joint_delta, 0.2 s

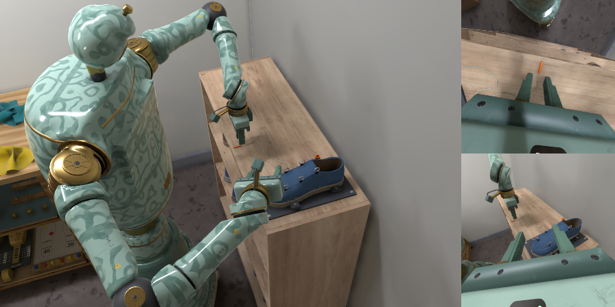R joints 68 52 -71 110 -66 43 -79, 457 -60 213, 10 93 -34, 98 -3 20, 56. L joints 102 57 -123 129 97 -79 119, 341 248 42, 0 1 -100, -37 93 0, 23. Torso joints 385. Base. Camera 534 -793 1016, -16 69 -70, 99 13 -9

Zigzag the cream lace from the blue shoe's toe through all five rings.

R453503499503563435635494 L485496497492481510501500 T501 B500500500
